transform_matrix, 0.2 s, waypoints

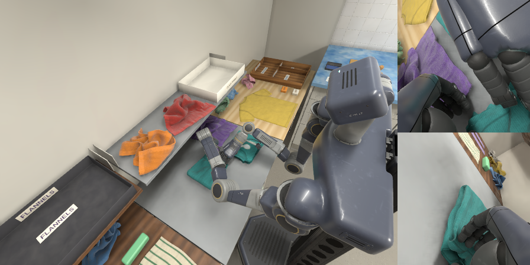R 452 -89 35, 32 11 -94, 10 98 15, 31, tips 15 24 125, 21 70 125, 4 70 125, -12 71 122, -28 72 109. L 568 -99 37, 22 17 -96, 10 98 20, 31, tips 15 -24 124, 21 -70 125, 4 -70 125, -12 -70 122, -27 -73 109. Base. Camera 151 533 978, 43 -56 -71, -84 -54 -8
right matrix: -0.943 0.099 0.318 0.452 0.141 0.984 0.112 -0.089 -0.302 0.151 -0.941 0.035; gripper: 0.031; thumb: 0.015 0.024 0.125; index: 0.021 0.070 0.125; middle: 0.004 0.070 0.125; ring: -0.012 0.071 0.122; little: -0.028 0.072 0.109
left matrix: -0.970 0.101 0.223 0.568 0.141 0.975 0.170 -0.099 -0.200 0.196 -0.960 0.037; gripper: 0.031; thumb: 0.015 -0.024 0.124; index: 0.021 -0.070 0.125; middle: 0.004 -0.070 0.125; ring: -0.012 -0.070 0.122; little: -0.027 -0.073 0.109
base: 0.000 0.000 0.000

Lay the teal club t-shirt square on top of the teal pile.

right matrix: -0.946 0.098 0.309 0.452 0.140 0.983 0.116 -0.088 -0.292 0.153 -0.944 0.041; gripper: 0.035; thumb: 0.015 0.022 0.125; index: 0.021 0.072 0.125; middle: 0.004 0.072 0.125; ring: -0.012 0.072 0.122; little: -0.028 0.074 0.109
left matrix: -0.974 0.105 0.201 0.567 0.132 0.983 0.126 -0.098 -0.184 0.149 -0.971 0.042; gripper: 0.034; thumb: 0.015 -0.022 0.124; index: 0.021 -0.071 0.125; middle: 0.004 -0.072 0.125; ring: -0.012 -0.072 0.122
